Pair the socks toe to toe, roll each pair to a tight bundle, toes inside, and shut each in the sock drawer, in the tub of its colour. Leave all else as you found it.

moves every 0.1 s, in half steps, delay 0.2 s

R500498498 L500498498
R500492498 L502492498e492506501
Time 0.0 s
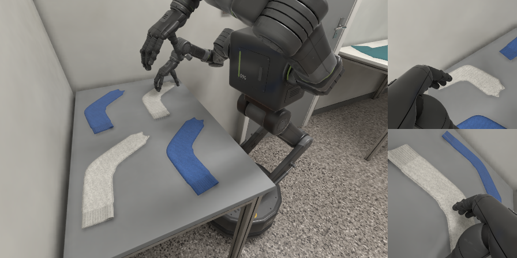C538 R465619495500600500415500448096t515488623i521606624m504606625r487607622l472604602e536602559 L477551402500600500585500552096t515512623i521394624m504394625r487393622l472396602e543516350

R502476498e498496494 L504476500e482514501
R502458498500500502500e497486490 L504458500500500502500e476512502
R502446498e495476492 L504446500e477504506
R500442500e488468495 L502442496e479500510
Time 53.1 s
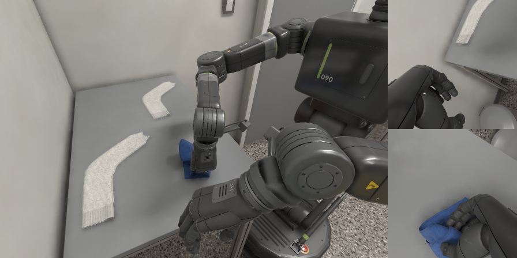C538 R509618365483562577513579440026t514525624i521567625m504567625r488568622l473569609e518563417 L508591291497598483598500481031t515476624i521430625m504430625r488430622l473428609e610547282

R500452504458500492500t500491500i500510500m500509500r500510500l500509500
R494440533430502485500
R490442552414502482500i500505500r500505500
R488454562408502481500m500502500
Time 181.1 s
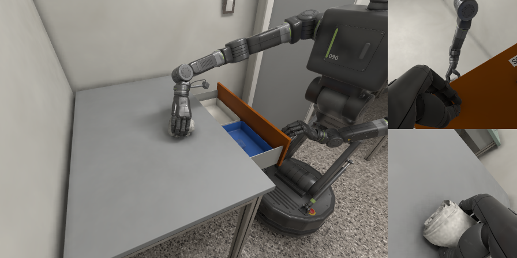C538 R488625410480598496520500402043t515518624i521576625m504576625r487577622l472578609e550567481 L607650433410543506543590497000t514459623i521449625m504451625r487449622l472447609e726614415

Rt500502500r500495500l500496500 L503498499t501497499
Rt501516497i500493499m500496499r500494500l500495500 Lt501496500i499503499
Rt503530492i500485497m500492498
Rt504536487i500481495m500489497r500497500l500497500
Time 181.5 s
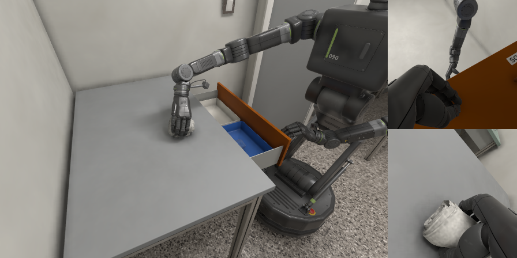C538 R488625410480598496520500402041t515519624i521575625m504576625r487574622l472576609e550567481 L607651433410543506543590497000t515459623i522449625m504451625r487449622l472447609e726614415

Rt503530486i500482494m500489497r500496500l500496500 L501500498
Rt502516494i500487497m500492499r500494500l500494500
Rm500493499l500494500 Lt500497499i500503499
Rt501509497i499489498m500495500r500495499l500495500
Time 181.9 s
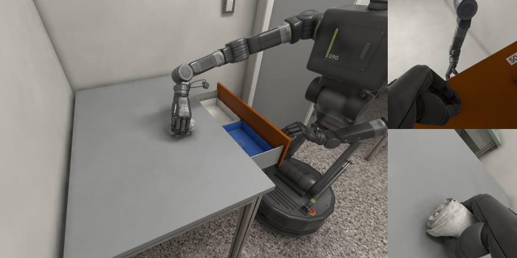C538 R488625410480598496520500402008t517543619i521565623m504567623r487569622l472571609e550567481 L607651433410544506543590497000t515458624i521449626m504450625r487449622l472447609e726614414

Rt500504500i499492499r500495499l500496500
R500498500t499499501i499495499m500497500l500497500
Rt499494502i500499500m500499500r500496500l500497500
R500498500t499492502i500501500r500497500
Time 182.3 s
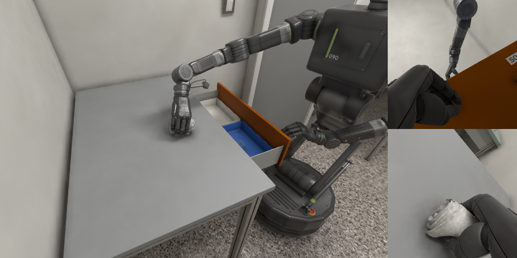C538 R488625410480598496520500402009t517540621i521564625m504565624r487563622l472564609e550567481 L607651433410544506543590497000t515458624i522448626m504450625r487449622l472447609e726614414

R501486498t499494502m500500501
R501464498l500499500
R501438498e490470520
R503422499e486462523
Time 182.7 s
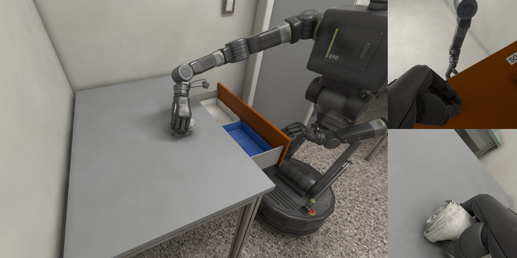C538 R488624410480598496520500402019t516531624i521565625m504565625r487560622l473562609e550566482 L607651433410544506543590497000t515458624i522448626m504450625r487449622l472447609e726614414

R503418499e488460519
R501426498
R501446498
R501472498
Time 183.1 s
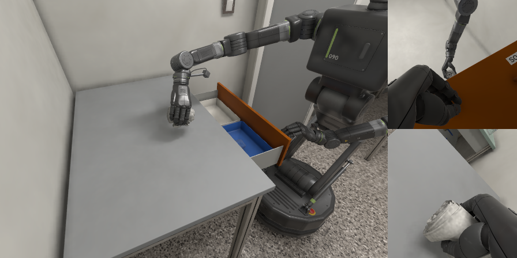C538 R488609410479598496520500402019t515530624i521565625m504565626r487560622l473561609e547559485 L607651433410544506543590497000t515458624i522448626m504450625r487449622l472447609e726614414

hold
hold
hold
hold
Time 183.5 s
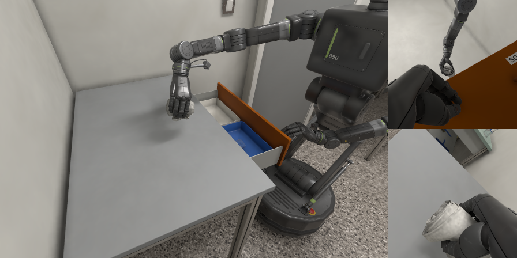C538 R488604410480598496520500402019t515530624i521565625m504565626r487560622l473561609e547557486 L607651433410544506543590497000t515458624i522448626m504450625r487449622l472447609e726614414

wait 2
R499500497
hold
R501498498
Lt501497499i499504499
hold
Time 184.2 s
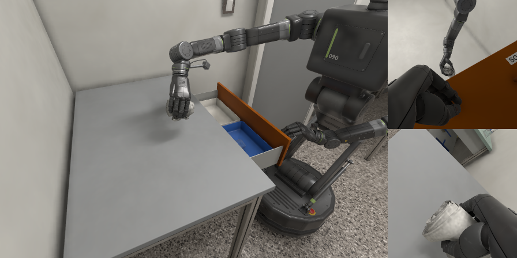C538 R487605410480598496520500402019t515530624i521565625m504565626r487560622l473561609e547557485 L607651433410544506543590497000t515458624i522448626m504450625r487449622l472447609e726614414

hold
Li500503499
Lt501497499
hold
hold
Lt500497499
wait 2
R515500526501498498500
R529502555502496496500
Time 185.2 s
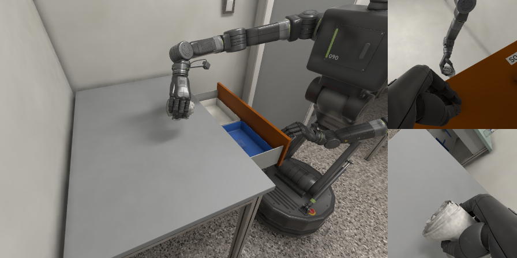C538 R488604410480598496520500402019t515530624i521565625m504565626r487560622l473561609e547557485 L607651433410544506543590497000t515458624i521449626m504450625r487449622l472447609e726614414

R541502584502494494500
R547502595501494492500
R551502601501494492500e516502613
R552504604504494491500
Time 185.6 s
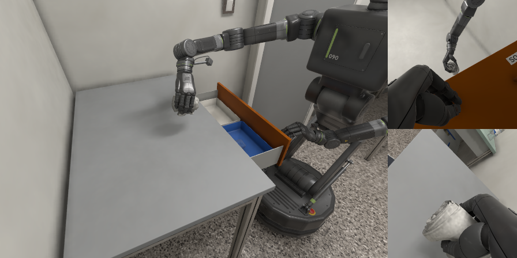C538 R495605425483598496523500403019t515530624i521565625m504565626r487560622l473561609e548560503 L607651433410544506543590497000t515458624i521449626m504450625r487449622l472447609e726614414

R555504603504492491500
R554504605502492490500
R552502604501492492500
R552502606503492493500
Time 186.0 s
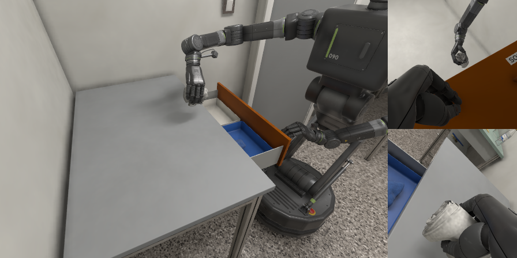C538 R505606446488599497528501404019t515530624i521565625m504565626r487560622l473561609e553559525 L607651433410544506543590497000t515458624i521449626m504450625r487449622l472447609e726614414

R551504603504494491500
R550506599504494491500
R547518595504494491500
R544532594503492493500
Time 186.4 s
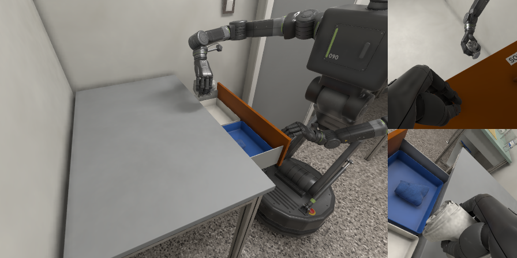C538 R516607467493600498532501405019t515530624i521565625m504565626r487560622l473561609e563556542 L607651433410543506543590497000t515458624i521449626m504450625r487449622l472447609e726614414

R537550589501494492500
R530568579501494492500
R522586557503496493500
R513600536e499514497
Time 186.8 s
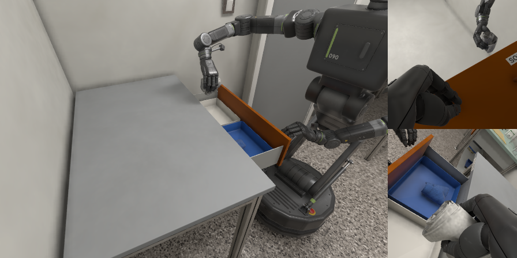C538 R524616485498600499536500407019t515530624i521565625m504565626r487560622l473561609e571553552 L607651433410543506543590497000t515458624i521449626m504450625r487449622l472447609e726614414

R505610513501498498500e489526485
R501614503
R501616498
R500612500502500501500
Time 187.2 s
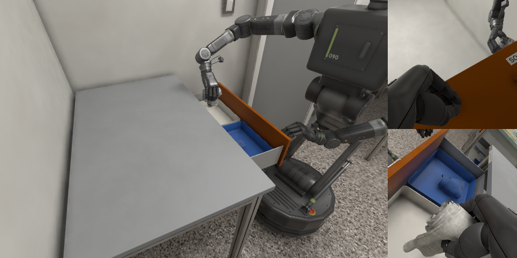C538 R526638490500600499538499407019t515531624i521565625m504565626r487560622l473561609e570558550 L607651433410543506543590497000t515458624i521449626m504450625r487449622l472447609e726614414

R497602501
R496590505
R495572511
R494558515
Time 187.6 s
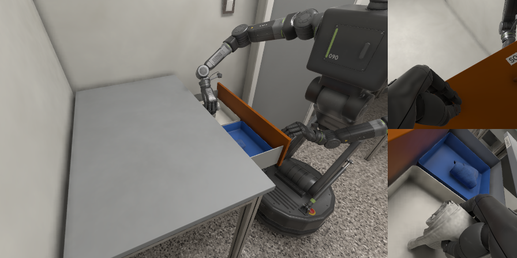C538 R525659490500600500538500407019t515531624i521565625m504565626r487560622l473561609e567569543 L607651433410544506543590497000t515458624i521449626m504450625r487449622l472447609e726614414

R492544514
R493536512
R495520507t500498500i500501501m500502500r500503500l500503500
Rt500494500i500505501m500505500r500508500l500509500
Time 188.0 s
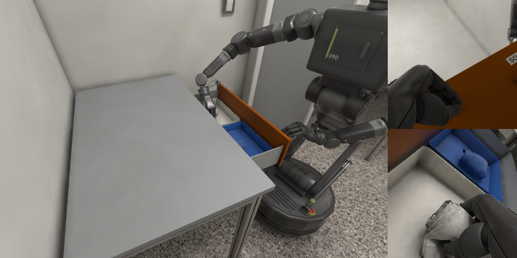C538 R524669493500600500538500407019t515531624i521565625m504565626r487560622l473561609e567575539 L607651433410544506543590497000t515458624i521449626m504450625r487449622l472447609e726614414

Rt500491500i500507500m500507500r500511500l499512500
Rt499492500r500510500l500510500
hold
Rt500498500
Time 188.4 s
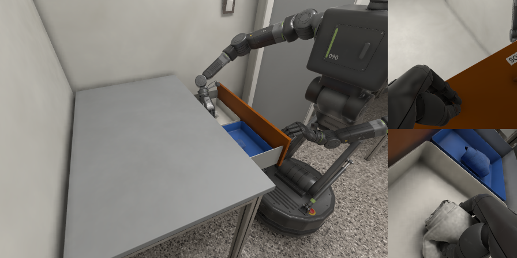C538 R524670494500600500538500407033t515523624i521571625m504571626r487571622l472573610e567576539 L607651433410544506543590497000t515458624i521449626m504450625r487449622l472447609e726614414

hold
R501498498t500498500i500502500m500502500r500502500l500502500
Rt500497500i500503500m500503500r500503500l500503500
hold
hold
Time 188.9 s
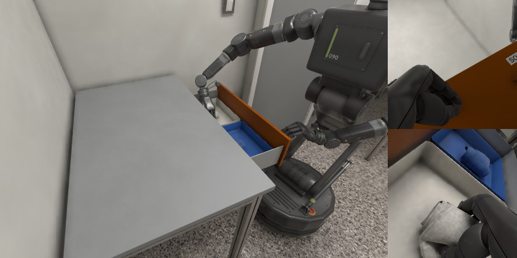C538 R524670494500600500538500407039t515520624i521574625m504574626r487575622l473576610e567576539 L607651433410543506543590497000t515458624i521449626m504450625r487449622l472447609e726614414

Rt500498500i500502500m500502500r500502500l500502500
R499498497t500497500i500503500m500503500r500503500l500503500
R499496497
hold
Rt500498500i500502500m500502500r500501500l500502500
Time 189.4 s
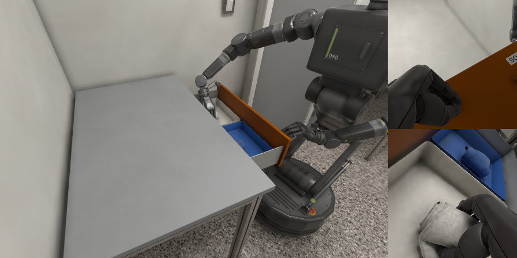C538 R524670494500600500538500407046t515516624i521578625m504577626r487578622l473580610e567576539 L607651433410543506543590497000t515458624i521449626m504450625r487449622l472447609e726614414

Rt500497500i500503500m500503500r500503500l500503500
hold
hold
Rt500498500i500502500m500502500r500502500l500502500
Rt500496500i500503500m500503500r500503500l500503500
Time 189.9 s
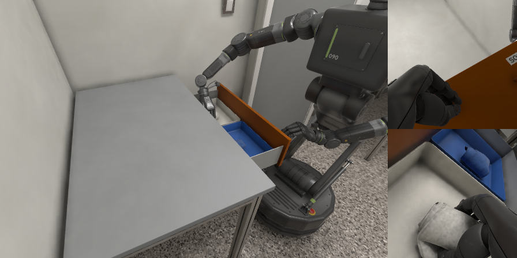C538 R524670494500600500538500407052t515513624i521581625m504581626r487581622l473583610e567576539 L607651433410543506543590497000t515458624i521449626m504450625r487449622l472447609e726614414

R501498498
hold
Rt500498500i500502500m500502500r500502500l500501500
R499496497t501497500i500503500m500503500r500503500l500503500
R499494497t501498500i500502500r500502500l500502500
R499490497t500495500i500504500m500505500r500504500l500504499
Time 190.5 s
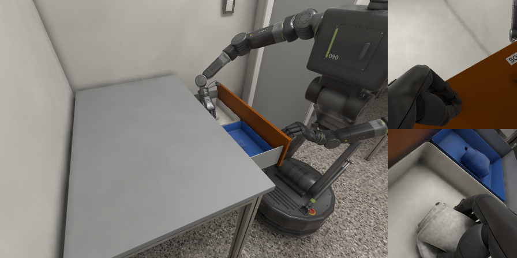C538 R524669494500600500538500407059t514509624i521584625m504584626r487585622l473587609e567576539 L607651433410543506543590497000t515458624i521449626m504450625r487449622l472447609e726614414

R501486498t500498500i500502500m500502500r500502500l500501500
R501482498t500494500i500506500m500505500r500506500l500504498e497484507
R501478498t500496500
R498468499
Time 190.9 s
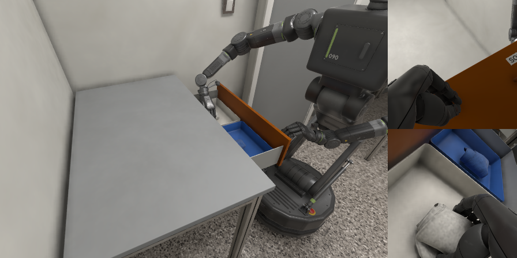C538 R524668494500600500538500407067t515506624i521588625m504588626r487589622l473590609e567574540 L607651433410543506543590497000t515458624i521449626m504450625r487449622l472447609e726614414

R499456497
R499442497
R501434498
R501422498
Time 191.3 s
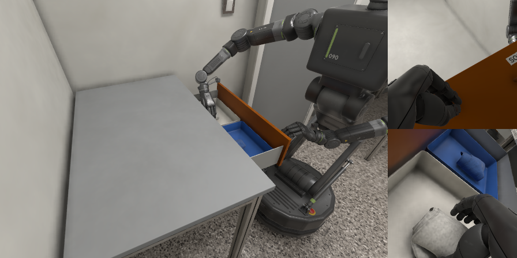C538 R524661494500600500538500407075t515502625i521592625m504591626r487593622l473594607e568569544 L607651433410543506543590497000t515458624i521449626m504450625r487449622l472447609e726614414

R501414498
R499400497
R499390497
R499380497
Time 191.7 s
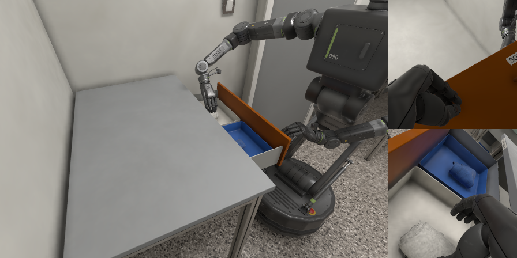C538 R524645494499600500538500407075t515502625i521592625m504592626r487593622l473594607e570560550 L607651433410543506543590497000t515458624i521449626m504450625r487449622l472447609e726614414

R498384495
R487394479
R476404464
R469420450e472500473
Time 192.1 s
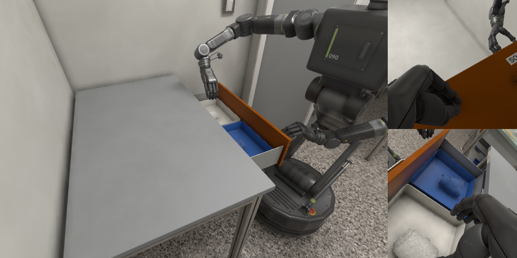C538 R524622493499600500538500407075t515502625i521592625m504592626r487593622l473594607e572552554 L607651433410543506543590497000t515458624i521449626m504450625r487449622l472447609e726614414

R467434448
R478460465
R491484485
hold
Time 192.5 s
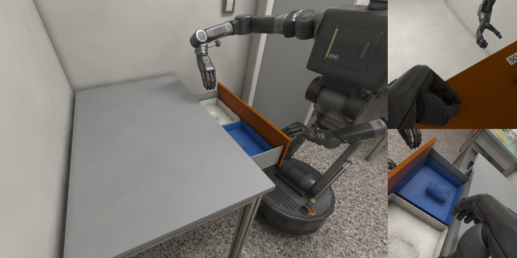C538 R518608485500600500538500407075t515502625i521592625m504592626r487593622l473594607e567553548 L607651433410544506543590497000t515458624i521449626m504450625r487449622l472447609e726614414

hold
R499500497
hold
hold
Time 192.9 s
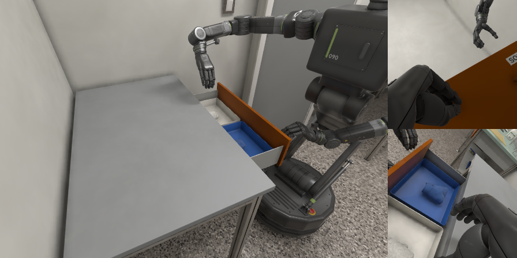C538 R517607484500600500538500407075t515502625i521592625m504592626r487593622l473594607e567553548 L607651433410543506543590497000t515458624i521449626m504450625r487449622l472447609e726614414

hold
hold
Le499502491
Le498506469
Le495510450
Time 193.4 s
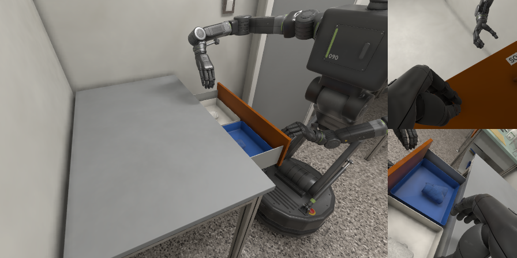C538 R517607484500600500538500407075t515502625i521592625m504592626r487593622l473594607e567553548 L607651433410543506543590497000t515458624i521449626m504450625r487449622l472447609e726614414

Le491512442
Le488512441
Le483510441
Le479510440
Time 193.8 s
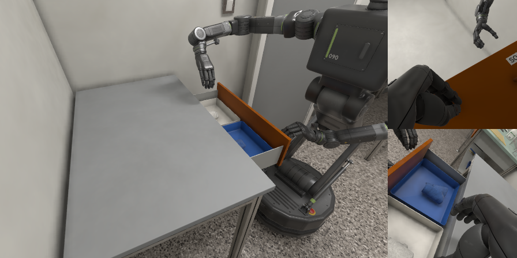C538 R517607484500600500538500407075t515502625i521592625m504592626r487593622l473594607e567553548 L607651433410544506543590497000t515458624i521449626m504450625r487449622l472447609e724616403

Le475508440
Le471508440
L499498497e468506441
Le462506441
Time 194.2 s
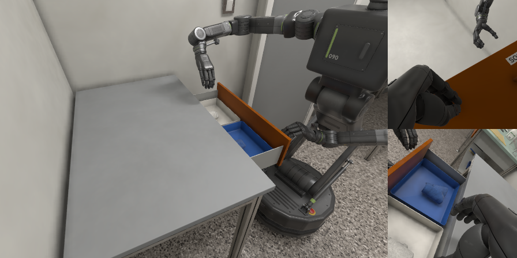C538 R517607484500600500538500407075t515502625i521592625m504592626r487593622l473594607e567553548 L607651433410543506543590497000t515458624i521449626m504450625r487449622l472447609e720618391

Le457506441
Le452504443
Le447502446
L490498494e452500459
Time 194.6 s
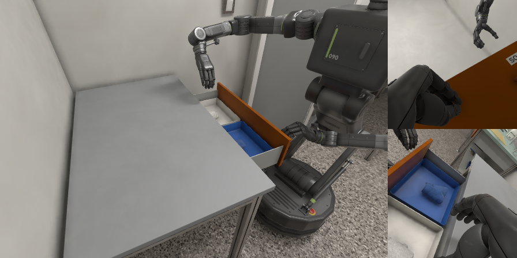C538 R517607484500600500538500407075t515502625i521592625m504592626r487593622l473594607e567553548 L607651433410543506543590497000t515458624i521449626m504450625r487449622l472447609e712619380

L477500488e465502479
L456500480500498500500e470506494
L440498473500496500500e465508501
L419496465500492500500e455510505
